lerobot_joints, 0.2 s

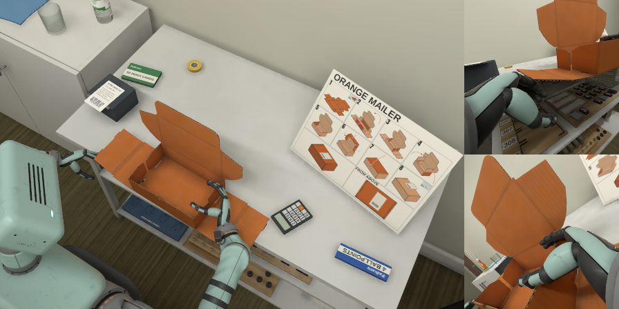R joints 13 12 -1 100 110 -53 22, 498 -99 830, 3 100 0, 100 -3 8, 68, tips 17 0 105, 18 81 106, 7 81 105. L joints -3 43 -1 106 112 -44 -13, 431 265 743, 12 -70 -70, -93 17 -33, 33, tips 13 -16 104, 18 -62 106, 3 -62 105. Torso joints 178. Base. Camera 8 -496 1989, 47 29 -84, 52 -85 0
{"right_j1.pos": 13.2, "right_j2.pos": 12.3, "right_j3.pos": -0.6, "right_j4.pos": 99.7, "right_j5.pos": 109.8, "right_j6.pos": -52.9, "right_j7.pos": 21.7, "right_grip.pos": 84, "right_thumb_x.pos": 17.3, "right_thumb_y.pos": 0.4, "right_thumb_z.pos": 105.0, "right_index_x.pos": 17.7, "right_index_y.pos": 81.0, "right_index_z.pos": 105.7, "right_middle_x.pos": 6.7, "right_middle_y.pos": 81.2, "right_middle_z.pos": 105.3, "left_j1.pos": -2.8, "left_j2.pos": 43.4, "left_j3.pos": -0.9, "left_j4.pos": 106.1, "left_j5.pos": 111.8, "left_j6.pos": -43.8, "left_j7.pos": -12.5, "left_grip.pos": 41, "left_thumb_x.pos": 12.7, "left_thumb_y.pos": -16.1, "left_thumb_z.pos": 104.4, "left_index_x.pos": 17.6, "left_index_y.pos": -61.6, "left_index_z.pos": 105.6, "left_middle_x.pos": 3.3, "left_middle_y.pos": -61.9, "left_middle_z.pos": 104.8, "t1.pos": 177.6, "forward.pos": 0.0, "left.pos": 0.0, "turn_left.pos": 0.0}

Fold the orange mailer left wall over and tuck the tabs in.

{"right_j1.pos": 13.1, "right_j2.pos": 12.0, "right_j3.pos": -0.6, "right_j4.pos": 98.9, "right_j5.pos": 110.3, "right_j6.pos": -53.2, "right_j7.pos": 21.1, "right_grip.pos": 87, "right_thumb_x.pos": 12.8, "right_thumb_y.pos": -1.9, "right_thumb_z.pos": 104.4, "right_index_x.pos": 17.7, "right_index_y.pos": 81.1, "right_index_z.pos": 105.7, "right_middle_x.pos": 3.6, "right_middle_y.pos": 81.1, "right_middle_z.pos": 105.3, "left_j1.pos": 2.2, "left_j2.pos": 51.9, "left_j3.pos": -1.9, "left_j4.pos": 108.6, "left_j5.pos": 116.6, "left_j6.pos": -49.6, "left_j7.pos": -5.4, "left_grip.pos": 41, "left_thumb_x.pos": 12.8, "left_thumb_y.pos": -16.0, "left_thumb_z.pos": 104.4, "left_index_x.pos": 17.7, "left_index_y.pos": -61.8, "left_index_z.pos": 105.6, "left_middle_x.pos": 4.1, "left_middle_y.pos": -62.2, "left_middle_z.pos": 105.2, "t1.pos": 177.2, "forward.pos": -0.1, "left.pos": -0.1, "turn_left.pos": 0.0}
